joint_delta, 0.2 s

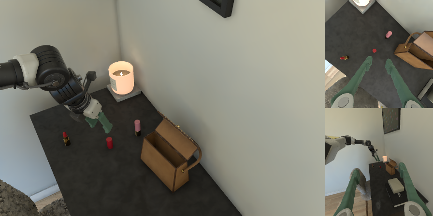R joints 59 28 -15 142 -61 -6 -102, 423 -5 445, 20 98 -7, 98 -19 4, 124. L joints -14 100 26 86 -56 0 -53, 528 742 186, 32 13 -94, 53 -84 6, 44. Torso joints 442. Camera 347 69 959, 37 59 -72, 86 -52 2

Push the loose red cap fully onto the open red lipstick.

R500500500500500501500500 L397581454453606529591500
